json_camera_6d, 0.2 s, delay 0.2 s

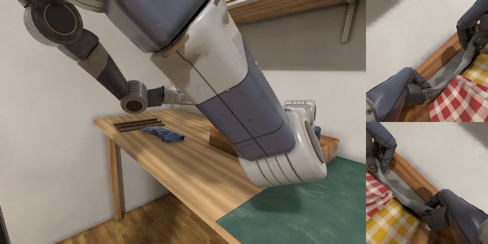R 404 91 691, 20 85 49, 62 -50 61, 0, tips 16 40 123, 22 55 125, 4 54 125, -13 50 122, -28 52 109. L 291 46 836, 30 88 36, -88 40 -25, 0, tips 16 -38 126, 22 -53 126, 4 -51 127, -13 -47 122, -28 -49 109. Base. Camera 1070, 1 -96 -27
{"right": {"position": [0.404, 0.091, 0.691], "rotation": [-0.758, -0.183, 0.626, 0.620, -0.498, 0.606], "gripper": 0.000, "thumb": [0.016, 0.040, 0.123], "index": [0.022, 0.055, 0.125], "middle": [0.004, 0.054, 0.125], "ring": [-0.013, 0.050, 0.122], "little": [-0.028, 0.052, 0.109]}, "left": {"position": [0.291, 0.046, 0.836], "rotation": [0.369, 0.246, -0.896, -0.880, 0.402, -0.253], "gripper": 0.000, "thumb": [0.016, -0.038, 0.126], "index": [0.022, -0.053, 0.126], "middle": [0.004, -0.051, 0.127], "ring": [-0.013, -0.047, 0.122], "little": [-0.028, -0.049, 0.109]}, "base": [0.000, 0.000, 0.000]}

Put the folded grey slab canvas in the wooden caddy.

{"right": {"position": [0.402, 0.096, 0.691], "rotation": [-0.758, -0.179, 0.627, 0.621, -0.491, 0.611], "gripper": 0.000, "thumb": [0.016, 0.048, 0.120], "index": [0.021, 0.048, 0.123], "middle": [0.004, 0.052, 0.124], "ring": [-0.013, 0.051, 0.122], "little": [-0.028, 0.052, 0.109]}, "left": {"position": [0.287, 0.052, 0.835], "rotation": [0.370, 0.244, -0.897, -0.885, 0.385, -0.260], "gripper": 0.000, "thumb": [0.016, -0.057, 0.119], "index": [0.020, -0.043, 0.123], "middle": [0.004, -0.045, 0.124], "ring": [-0.013, -0.047, 0.122], "little": [-0.028, -0.050, 0.109]}, "base": [0.000, 0.000, 0.000]}
